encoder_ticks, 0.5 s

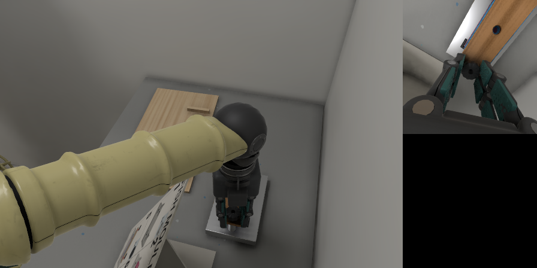R joints 111 42 56 86 108 73 -50, 848 -299 91, 0 -1 -100, 100 -5 0, 28. Torso joints 614. Camera 772 -683 711, 3 70 -71, 100 -7 -2
3317,2524,2689,3027,3271,2879,1479,28,614

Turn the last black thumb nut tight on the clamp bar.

3347,2507,2636,3025,3306,2847,2102,16,613
